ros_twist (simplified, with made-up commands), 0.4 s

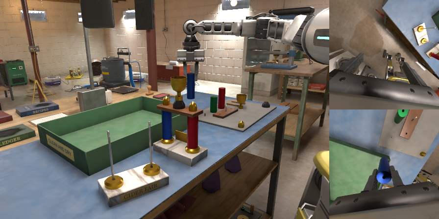R 410 -520 1059, 0 0 -100, -100 0 0, 33. L 396 288 1262, 0 0 -100, 0 -100 0, 110. Base. Camera 316 516 1245, 19 -93 -30, -98 -19 -3

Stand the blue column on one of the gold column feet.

right_twist: {linear: {x: 0.114, y: 0.193, z: 0.096}, angular: {x: 0.00, y: 0.00, z: 0.00}}
right_gripper: {position: 0.023}
left_twist: {linear: {x: 0.000, y: 0.000, z: 0.000}, angular: {x: 0.00, y: 0.00, z: 0.00}}
left_gripper: {position: 0.110}
cmd_vel: {linear: {x: 0.000, y: 0.000}, angular: {z: 0.000}}
